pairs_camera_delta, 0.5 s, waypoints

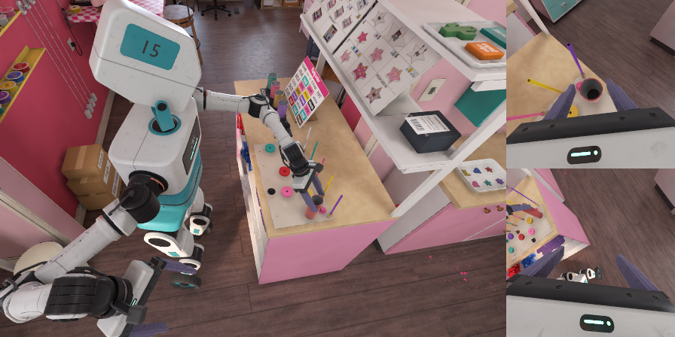R -186 314 615, 40 43 81, -42 87 -25, 128. L 261 131 1029, 47 72 50, -47 69 -55, 76. Base. Camera 1878, 4 -60 -80

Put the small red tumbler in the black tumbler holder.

L: position x=-1 y=+4 z=+5 rotation rx=-0.2 ry=+0.0 rz=+0.3 grip=-40 | base forward=+0 left=+0 turn_left=+0.0
